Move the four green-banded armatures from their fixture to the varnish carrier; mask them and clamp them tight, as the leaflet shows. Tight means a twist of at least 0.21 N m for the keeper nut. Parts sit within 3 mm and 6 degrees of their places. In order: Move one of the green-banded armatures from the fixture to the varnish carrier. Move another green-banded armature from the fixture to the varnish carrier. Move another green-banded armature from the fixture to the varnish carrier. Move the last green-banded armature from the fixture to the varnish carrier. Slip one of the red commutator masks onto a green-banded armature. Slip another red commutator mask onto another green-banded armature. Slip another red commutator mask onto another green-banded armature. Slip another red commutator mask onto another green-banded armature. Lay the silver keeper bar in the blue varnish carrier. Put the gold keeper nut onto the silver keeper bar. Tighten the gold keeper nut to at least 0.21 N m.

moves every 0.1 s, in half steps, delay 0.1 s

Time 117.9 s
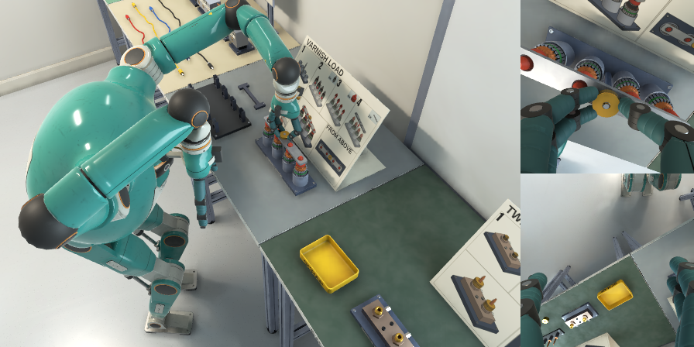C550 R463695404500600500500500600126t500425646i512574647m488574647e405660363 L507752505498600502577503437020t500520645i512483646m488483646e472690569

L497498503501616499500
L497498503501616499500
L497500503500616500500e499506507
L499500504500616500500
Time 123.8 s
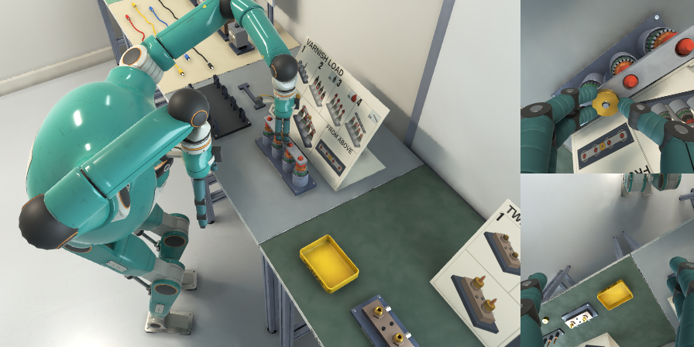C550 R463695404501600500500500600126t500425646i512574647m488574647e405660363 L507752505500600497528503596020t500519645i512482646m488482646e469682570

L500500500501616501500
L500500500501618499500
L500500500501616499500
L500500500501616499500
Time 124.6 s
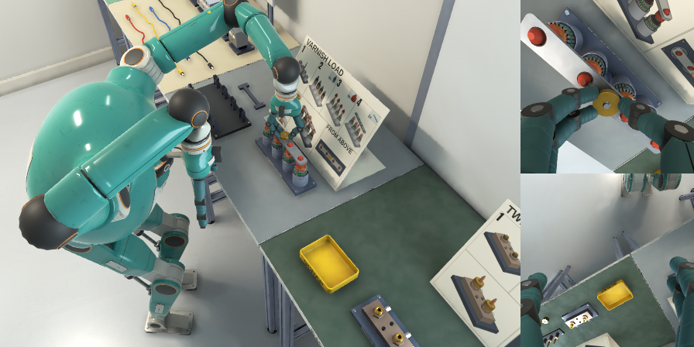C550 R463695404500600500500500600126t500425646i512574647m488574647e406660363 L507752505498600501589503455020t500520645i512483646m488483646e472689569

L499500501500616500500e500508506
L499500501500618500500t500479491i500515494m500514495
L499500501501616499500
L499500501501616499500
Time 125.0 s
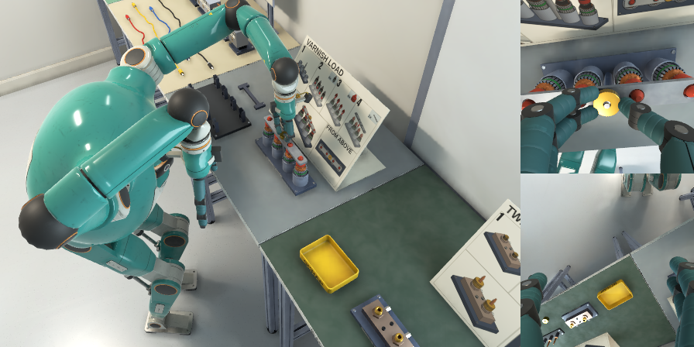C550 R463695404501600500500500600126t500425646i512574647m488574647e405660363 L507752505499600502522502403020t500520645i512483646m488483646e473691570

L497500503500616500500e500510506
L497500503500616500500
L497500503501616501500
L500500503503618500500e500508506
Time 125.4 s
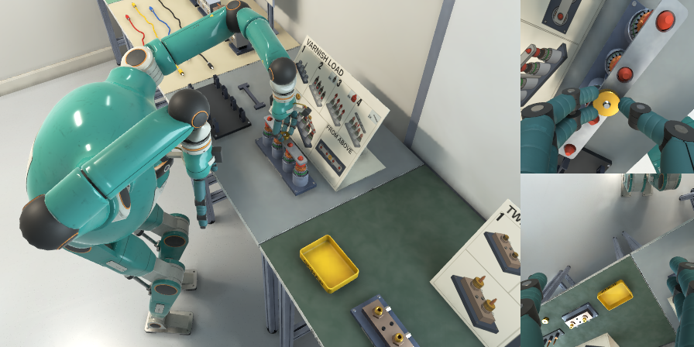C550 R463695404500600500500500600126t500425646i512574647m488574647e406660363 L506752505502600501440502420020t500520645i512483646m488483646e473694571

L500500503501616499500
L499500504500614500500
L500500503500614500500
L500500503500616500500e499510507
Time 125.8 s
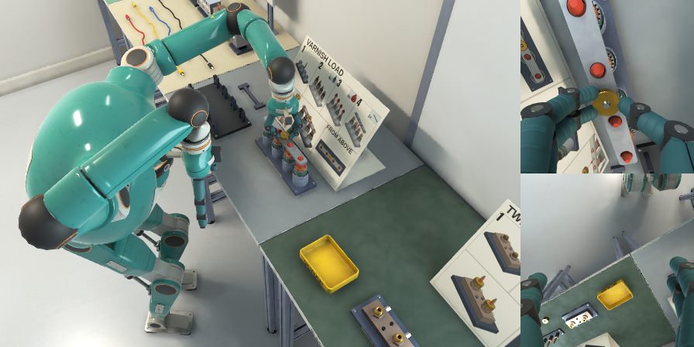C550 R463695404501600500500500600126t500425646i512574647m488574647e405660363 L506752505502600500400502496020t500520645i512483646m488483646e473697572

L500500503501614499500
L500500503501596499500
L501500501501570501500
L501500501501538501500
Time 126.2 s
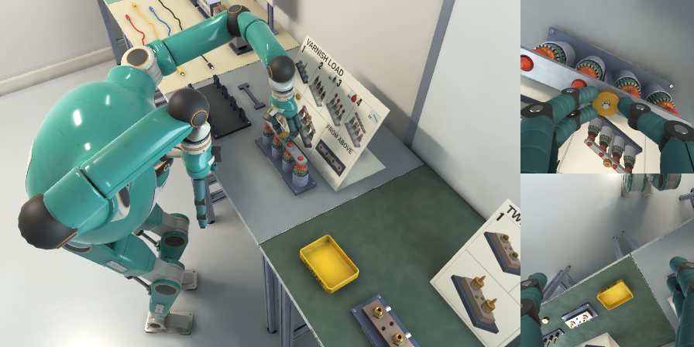C550 R463695404501600500500500600126t500425646i512574647m488574647e405660363 L506752505502600498428503570020t500519645i512482646m488483646e473699573

L501500501500512500500
hold
hold
L501498501t500490496i500508497m500508497
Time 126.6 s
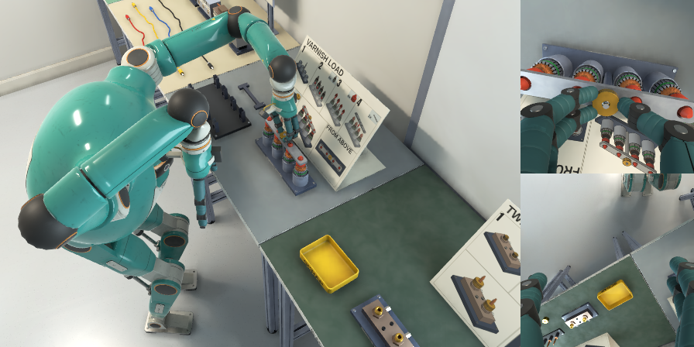C550 R463695404501600500500500600126t500425646i512574647m488574647e405660363 L506752505501600498442502581020t500519645i512482647m488482647e473700573

Lt500500501i500501500m500501500
L501496501t500502500i500499500m500499500
L501494501500494500500t500503500i500498500m500498500
L500494500500472500500t500503499i500497499m500497499e499488499
L499494499500446500500t500503500m500497500
L499494499500418500500t500501500i500498500
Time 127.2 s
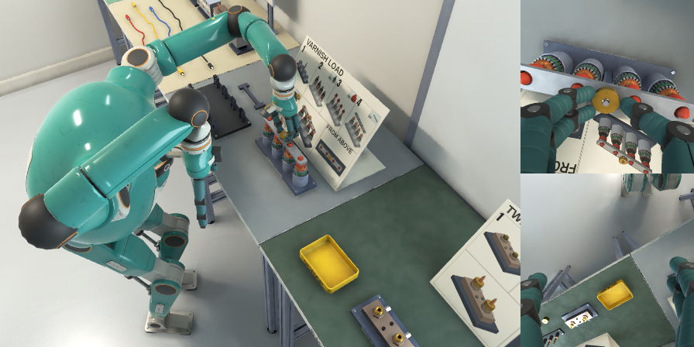C550 R463695404500600500500500600126t500425646i512574647m488574647e406660363 L507751505501600498435502576026t500523645i512479647m488480647e473699573

L499494499499396499500t500501500i500497500m500497500
L499500499499388499500i500498500e499482499
L500500500499384501500
L501498499499386501500
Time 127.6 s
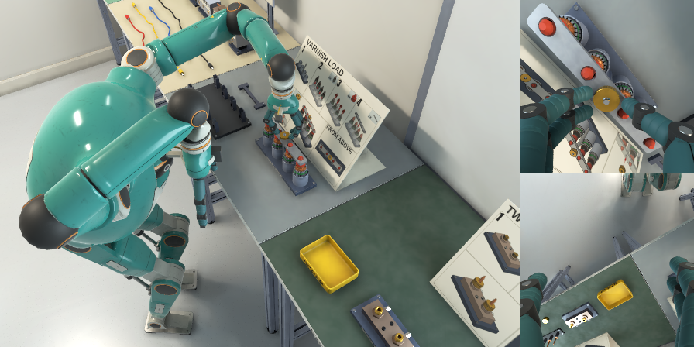C550 R463695404501600500500500600126t500425646i512574647m488574647e406660363 L506751505503600500401503513031t500524645i512476646m488477647e473696572

L501502499500386500500
L501500499500384500500e499484493
L500500500499384499500
L499498499499386499500
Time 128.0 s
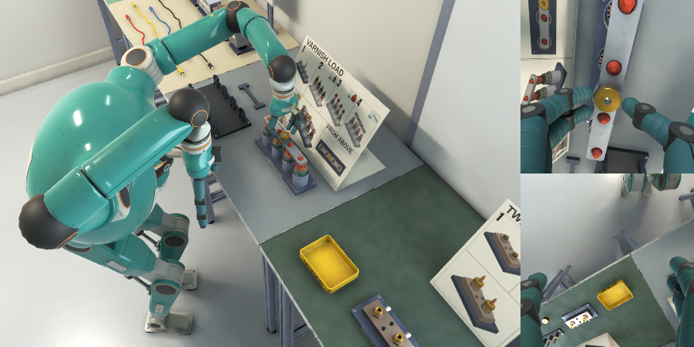C550 R463695404500600500500500600126t500425646i512574647m488574647e405660363 L506751505502600502419502442032t500525645i512476646m488476646e473693571

L500500500499386501500
L503500500500384500500e499486493
L501500501500384500500
L500498500499384499500
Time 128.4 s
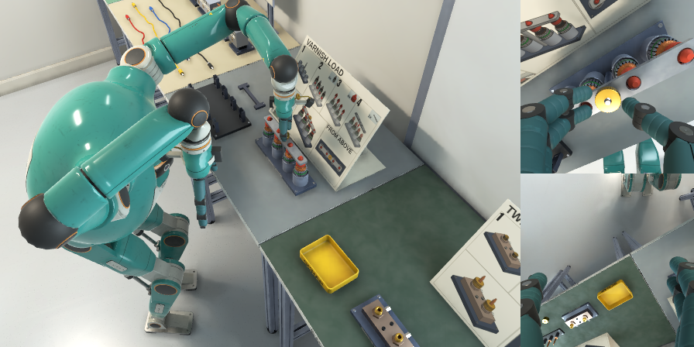C550 R463695404500600500500500600126t500425646i512574647m488574647e406660363 L507750505500600503503503400032t500525645i512476646m488476646e472691570

L501498501499384499500
L501502501499386501500e496486499
L501502501499386501500
L500502500500386500500
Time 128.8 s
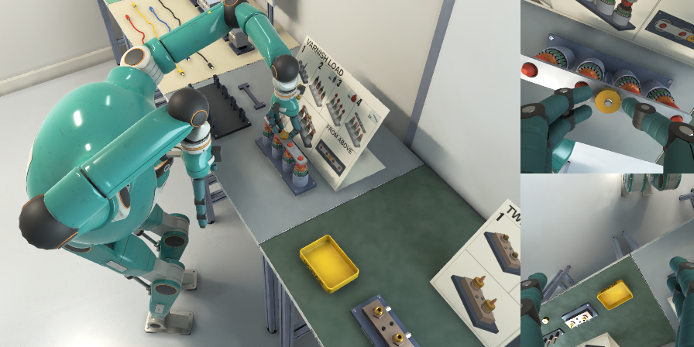C550 R463695404501600500500500600126t500425646i512574647m488574647e406660363 L507750505498600501579502439032t500525645i512476646m488476646e472688569

L499504501500388500500
L499506501500406500500t500497500i500502500m500503500e494486500
L499506501500430500500t500499500i500501500m500501500
L500506500500462500500t500496499i500503499m500503499
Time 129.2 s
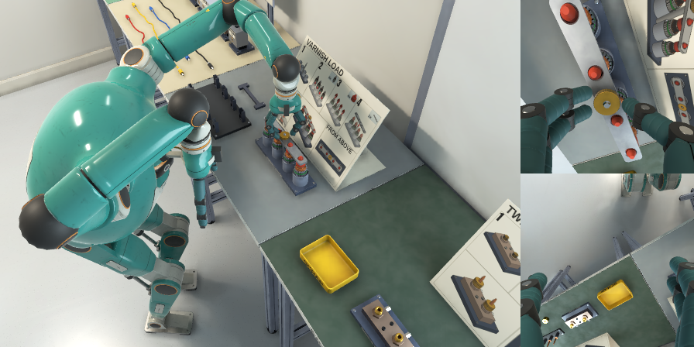C550 R463695404501600500500500600126t500425646i512574647m488574647e406660363 L507751505498600500599502513031t500524645i512476646m488476646e471686569

Lt500498500i500502500m500503500
Lt500501500i500504500m500504500
Li500503501
Li500504500m500499500
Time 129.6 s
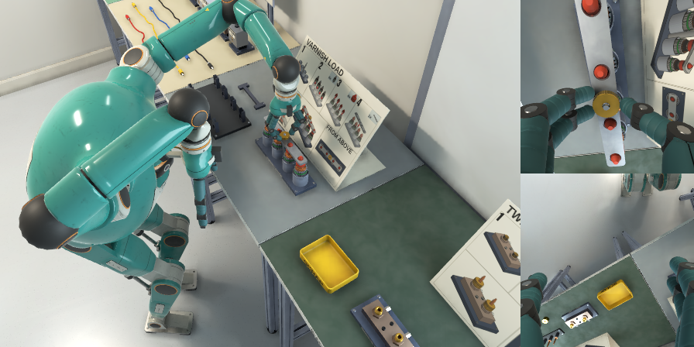C550 R463695404500600500500500600126t500425646i512574647m488574647e406660363 L507752505498600500595502530026t500522645i512479646m488479646e470685569

Li500504500
Li500505500
Lt500501500
Lt500495499i500504499m500505499
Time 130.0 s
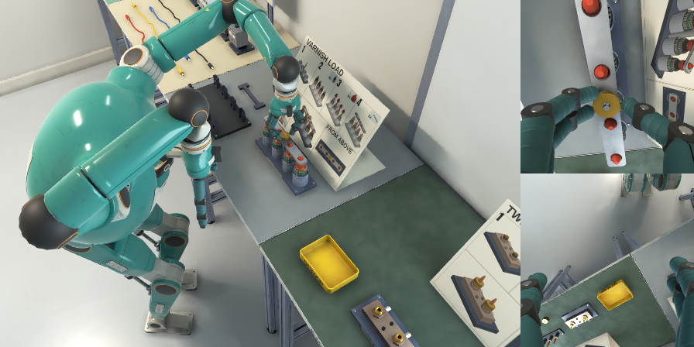C550 R463695404501600500500500600126t500425646i512574647m488574647e406660363 L507752505498600500596502530026t500524645i512483647m488479646e470685569

Lt500484494i500512495m500513496
Lt500474489i500519491m500520492
Lt500481492i500515493m500515494
Lt500483493i500515494m500514495
L500500500500502500500
L501500499500522500500
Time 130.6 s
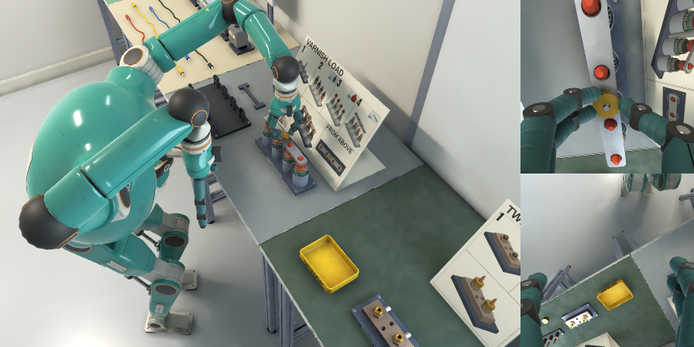C550 R463695404501600500500500600126t500425646i512574647m488574647e406660363 L507752505498600500596502530020t500520644i512485646m488482646e470685569

L501500499500548500500
L501500499500574500500
L500500497500594500500
L500500497500600500500e504510499
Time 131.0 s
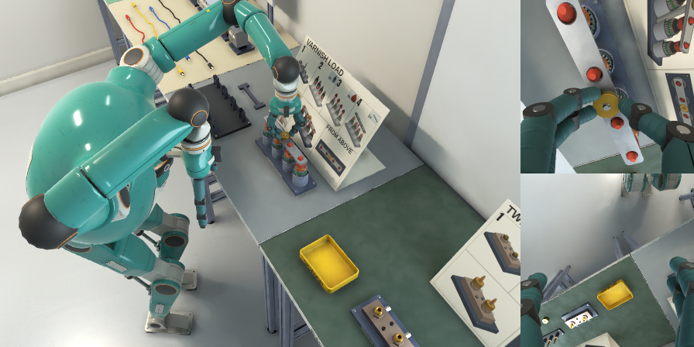C550 R463695404501600500500500600126t500425646i512574647m488574647e406660363 L507752505498600500600502497020t500520644i512485646m488482646e471687569

L499500499500602500500
L499500499500602500500
L499500499500602500500t500481493i500516494m500515495
L499500499501602499500t500478491i500518493m500517494e503504497
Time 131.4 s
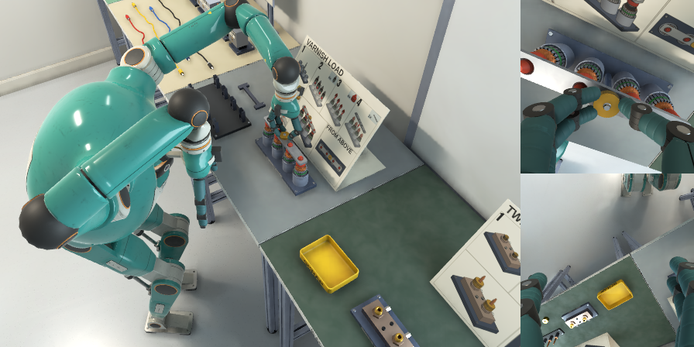C550 R463695404501600500500500600126t500425646i512574647m488574647e406660363 L507752505498600501570502428020t500520644i512485646m488482646e472690570

L497500500503602500500t500476489i500520491m500519493
L497500500501602501500t500474488i500520491m500519492
L497500500500602500500
L496500501500604500500
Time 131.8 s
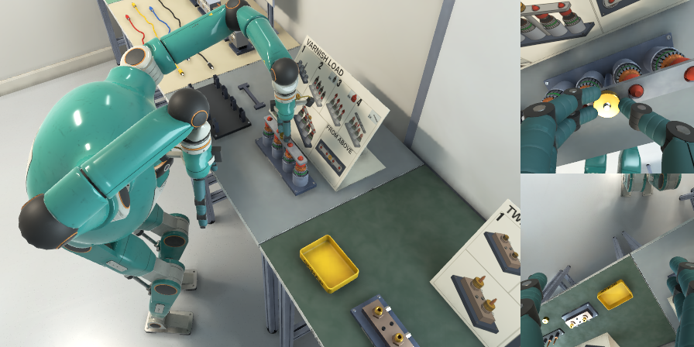C550 R463695404501600500500500600126t500425646i512574647m488574647e405660363 L507752505500600502500502400020t500520644i512485646m488483646e473692569

L496500501500598500500e500506503
L496500501501582501500
L497500503503566500500
L497500503501552499500
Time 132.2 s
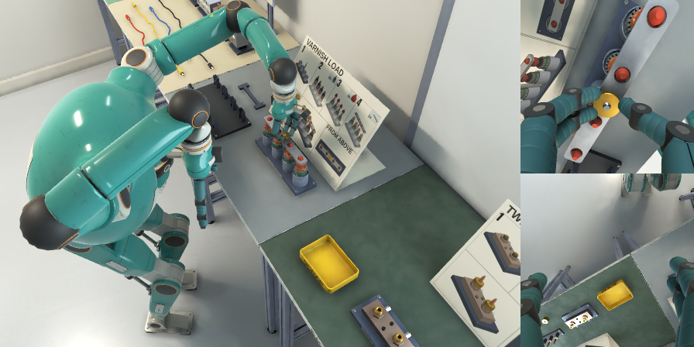C550 R463695404500600500500500600126t500425646i512574647m488574647e406660363 L507752504501600501435502424019t500520644i512485646m488483646e473694570

L497500503500542500500
L497500503500538500500
L497500503501538501500
L499498504501540501500
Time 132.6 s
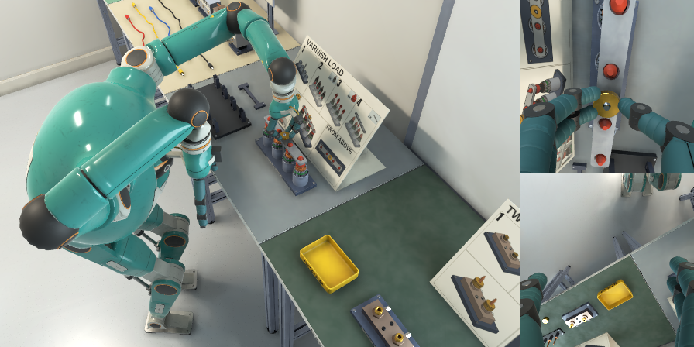C550 R463695404501600500500500600126t500425646i512574647m488574647e406660363 L507752504502600501413503451019t500520644i512485646m488483646e473695571

L499498504500540500500
L499500504500540500500e497498506
L499500504500536500500
L499500504501522499500
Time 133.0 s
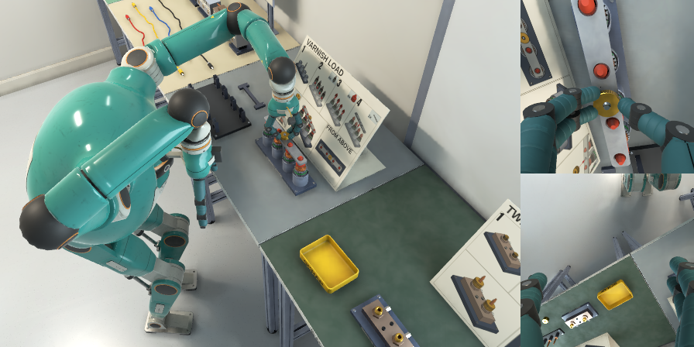C550 R463695404501600500500500600126t500425646i512574647m488574647e406660363 L506752504502600500402502480019t500520644i512484646m488483646e473696572

Li500522490
hold
hold
L500500503501516501500
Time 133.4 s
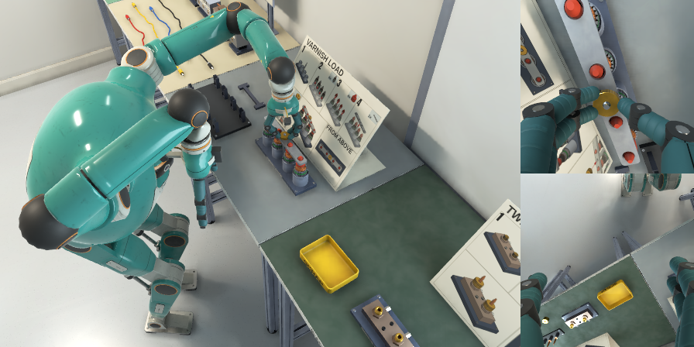C550 R463695404500600500500500600126t500425646i512574647m488574647e406660363 L506752504503600500401503489019t500520644i512484646m488483646e473696572

L500500503501530501500
L499500501500524500500
hold
hold
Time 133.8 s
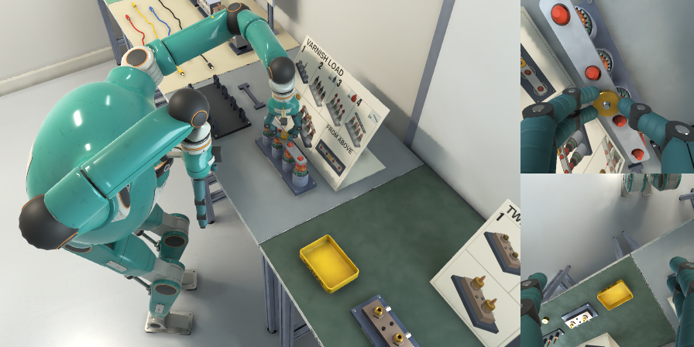C550 R463695404501600500500500600126t500425646i512574647m488574647e406660363 L506752504502600500400502504019t500520644i512484646m488483646e473696572

L499500501500516500500
L499500501500532500500
L499500501500524500500
hold
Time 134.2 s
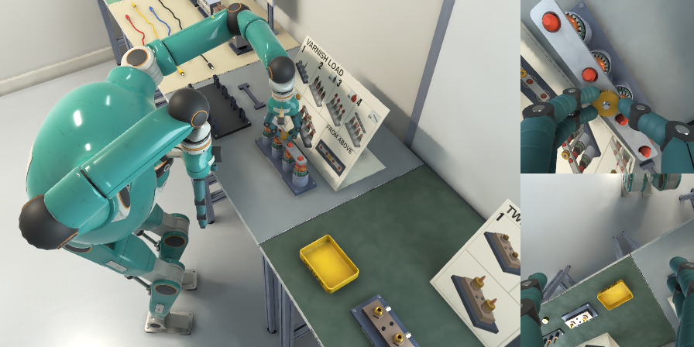C550 R463695404501600500500500600126t500425646i512574647m488574647e406660363 L506752504502600499402503517018t500519644i512485646m488483645e473697572

L499510504501502501500t500484492i500517492m500516494
hold
Lt500483492
L499508504t500489495i500511495m500511496
Lt500502501i500499499m500500499
L499506504t500511504i500490501m500492502
L499504504501496501500t500513504i500488501m500491502
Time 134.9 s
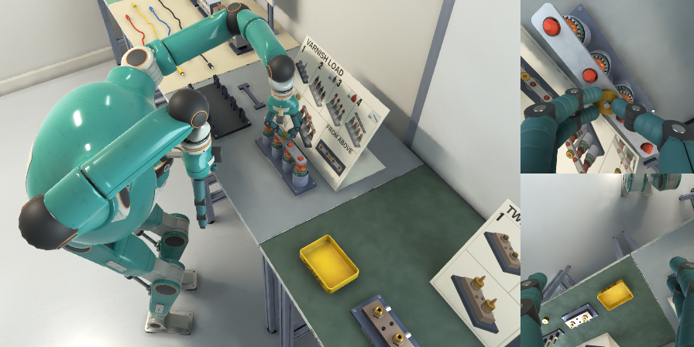C550 R463695404500600500500500600126t500425646i512574647m488574647e406660363 L506751504503600499402503519011t500513642i512486645m488484645e473696572

L500504503501476501500t500515504i500489501m500490502
L503502500500450500500t500512503i500495501m500496501
L501494499499424499500t500503500i500499500m500499500e500486497
L501494499500406500500t500498500m500501500
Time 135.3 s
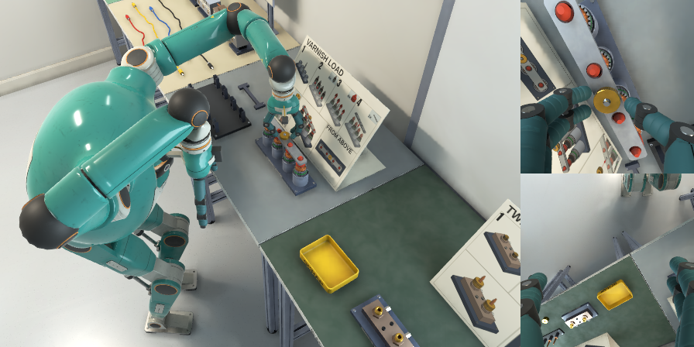C550 R463695404501600500500500600126t500425646i512574647m488574647e406660363 L506751505502600500400502493036t500528646i512475647m488475647e473696572

L500500500500398500500i500501500
L500508500500400500500t500496500i500502500m500502500e499492496
L503508500499416499500t500496498i500503499m500504499e500490494
L503508500499438499500t500499500i500501500m500502500e499492499
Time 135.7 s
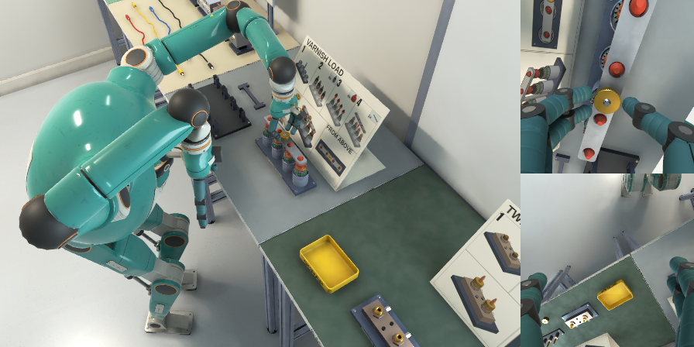C550 R463695404500600500500500600126t500425646i512574647m488574647e406660363 L506752505502600502431503428031t500524646i512476646m488476647e473694571

L500504500500464500500e500500500
L499506501i500503500m500503500
L500504500i500504500m500505500
Li500504500m500505500
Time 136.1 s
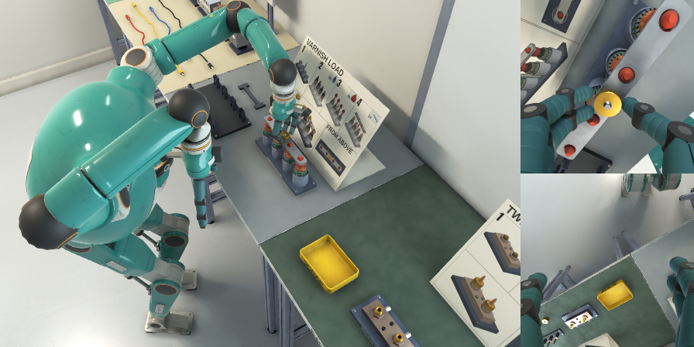C550 R463695404500600500500500600126t500425646i512574647m488574647e406660363 L506753505501600502449503414029t500524646i512478646m488479646e473694570

Li500504500m500505500
Li500504500m500505500
Li500504501m500500499
Lt500498499i500499500m500501499
Lt500488496i500507497m500509497
Lt500479492i500514494m500516494
Lt500480492i500515494m500516494
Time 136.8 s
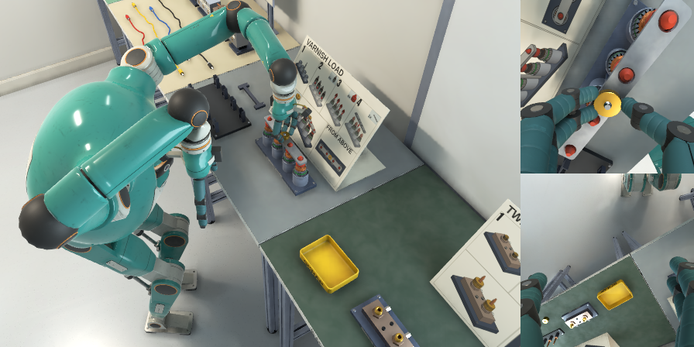C550 R463695404501600500500500600126t500425646i512574647m488574647e405660363 L507753505501600502448503414021t500521645i512483646m488484646e473693570

Lm500516494
hold
L500500500500502500500
L500500500500510500500
L500498500500518500500
L500498500500522500500t500479491i500517494m500518493
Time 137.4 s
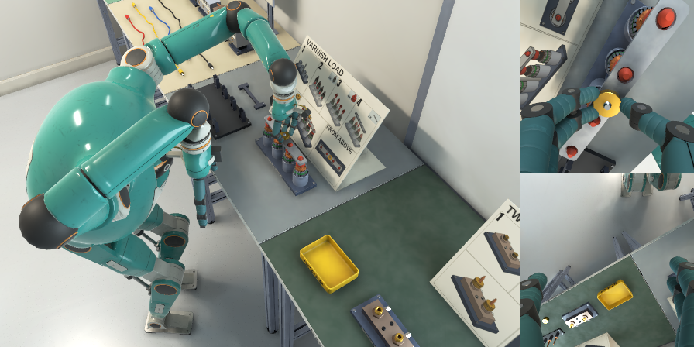C550 R463695404501600500500500600126t500425646i512574647m488574647e405660363 L507753505501600502444503417020t500521645i512484646m488484646e473694570

L500500500500522500500t500476489i500519492m500520491
Lt500473487i500521491m500522490
hold
L500500500500502500500t500474488
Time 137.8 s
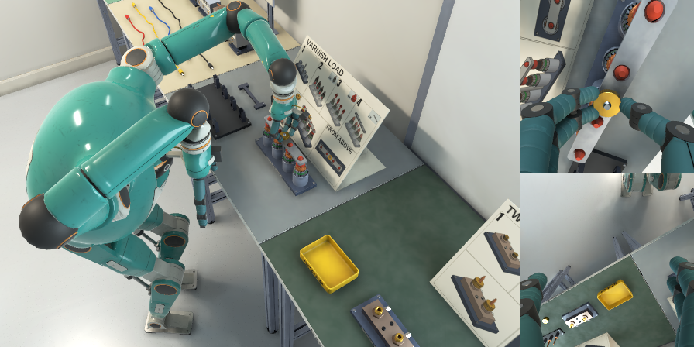C550 R463695404501600500500500600126t500425646i512574647m488574647e405660363 L506753505501600502435503424020t500521645i512483646m488485646e473694570

hold
L500498500500506500500
L500498500500518500500
L501500499500530500500
L501500499499524499500
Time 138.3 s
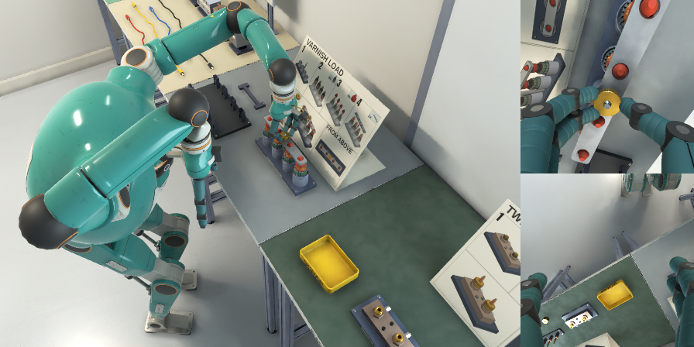C550 R463695404501600500500500600126t500425646i512574647m488574647e406660363 L506753505501600502429503430019t500521645i512483646m488486646e473694571

Lm500519492
hold
hold
L503498494500518500500
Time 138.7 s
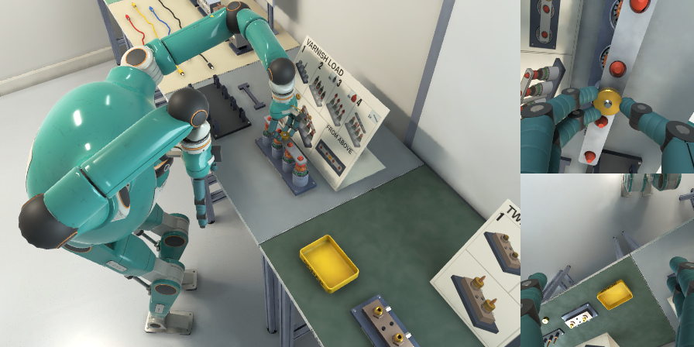C550 R463695405501600500500500600126t500425646i512574647m488574647e406660363 L506753505502600502424503435019t500521645i512483646m488487646e473695571

L504498493500532500500e503498497
L503498492500522500500e503498497
Le503498497
L504498490499504499500
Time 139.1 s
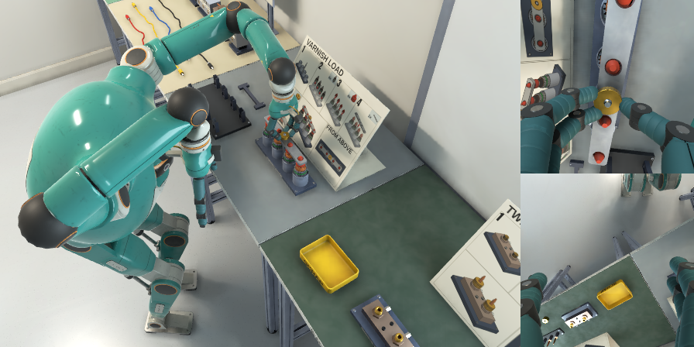C550 R463695405501600500500500600126t500425646i512574647m488574647e405660363 L506753505502600502416503446019t500521645i512483646m488488646e473695571

hold
hold
L504498490499518499500
L504498487500532500500
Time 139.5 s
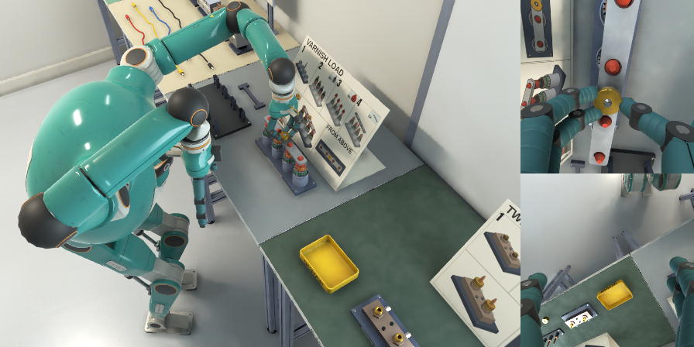C550 R463695405501600500500500600126t500425646i512574647m488574647e405660363 L506753505502600502415503448019t500521645i512483646m488488646e473695571

L504498487499526501500
hold
hold
L501498493t500480491i500517493m500513494
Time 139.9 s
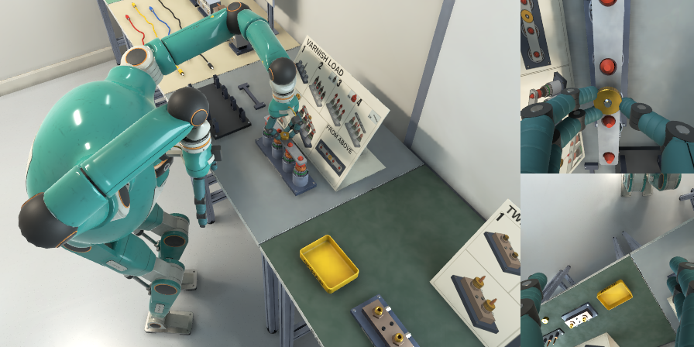C550 R463695405501600500500500600126t500425646i512574647m488574647e406660363 L506753505501600502409502459019t500521645i512483646m488488645e473695571

L501496499t500493498i500506498m500504498
L501496499499502499500t500501500i500499500m500499500
L500492497
L501482496t500501500i500499500m500498500
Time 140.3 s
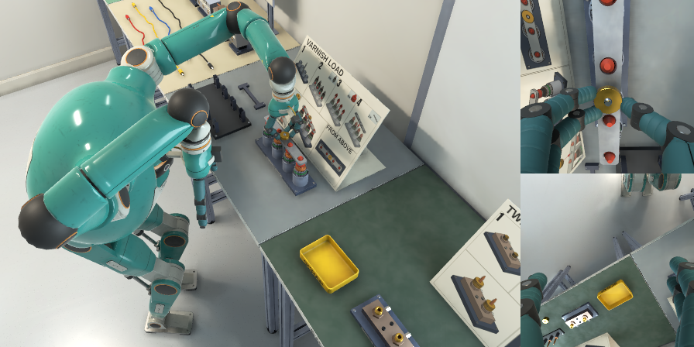C550 R463695404501600500500500600126t500425646i512574647m488574647e405660363 L506753506502600501409502460022t500523645i512481647m488487646e473695572

L500470497m500501500
L493456499t500505500i500494500m500494500
L483442500t500504500i500495500m500491500e489468503
L463442500t500512500i500488500m500483500e484464507
